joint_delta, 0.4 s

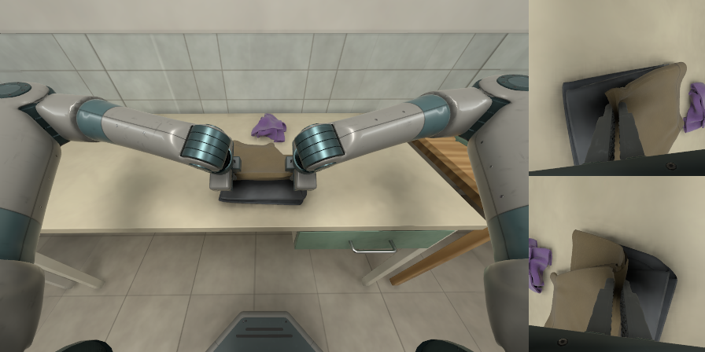R joints 101 30 -98 136 62 -92 17, 545 -97 906, 56 0 -83, -83 0 -56, 11. L joints 99 31 -96 137 61 -93 16, 545 103 906, 57 0 -82, 82 1 57, 7. Torso joints 583. Base. Head 0 45. Camera 137 0 1311, 71 0 -71, 0 -100 0

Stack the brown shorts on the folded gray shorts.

R469484481552465469564495 L469486480551467470562498 B500500500
